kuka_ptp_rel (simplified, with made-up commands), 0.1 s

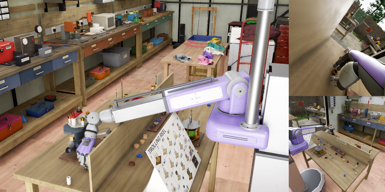R joints -21 75 245 38 -66 -82, 691 365 17, 0 0 -100, 1 100 0, 26, tips 15 27 122, 24 68 123, 6 68 123, -8 32 79, -18 32 70. Torso joints 701. Base. Camera -42 1527 907, 33 -87 -36, -94 -35 0

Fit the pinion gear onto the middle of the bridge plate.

GRIP(24.5)
SET_thumb({thumb_x 0.0, thumb_y 2.4, thumb_z 0.0})
SET_middle({middle_x 0.0, middle_y -2.7, middle_z 0.2})
